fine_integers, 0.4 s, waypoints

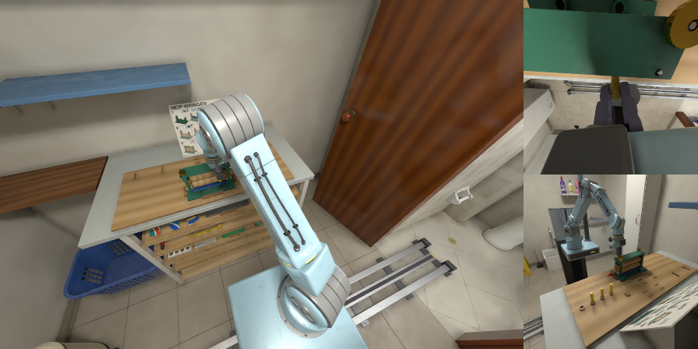R 603 151 998, 16 4 -99, 27 -96 1, 13. Base. Camera 15 156 1544, 65 -25 -72, -35 -94 0
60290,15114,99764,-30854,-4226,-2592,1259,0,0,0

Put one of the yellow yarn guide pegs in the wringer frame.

60228,15097,96740,-30855,-4219,-2622,17,-2,6,-1
